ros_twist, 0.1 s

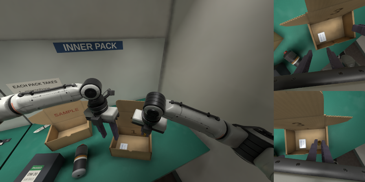R 444 6 157, 25 8 -97, -17 -98 -12, 15. L 398 172 173, -3 -11 -99, -10 -99 11, 54. Base. Camera 159 12 590, 84 11 -53, 13 -99 0

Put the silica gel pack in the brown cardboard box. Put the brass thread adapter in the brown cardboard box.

right_twist: {linear: {x: 0.034, y: 0.005, z: -0.062}, angular: {x: -0.39, y: -0.25, z: -0.88}}
right_gripper: {position: 0.000}
left_twist: {linear: {x: 0.000, y: 0.000, z: 0.000}, angular: {x: 0.00, y: 0.00, z: 0.00}}
left_gripper: {position: 0.054}
cmd_vel: {linear: {x: 0.000, y: 0.000}, angular: {z: 0.00}}
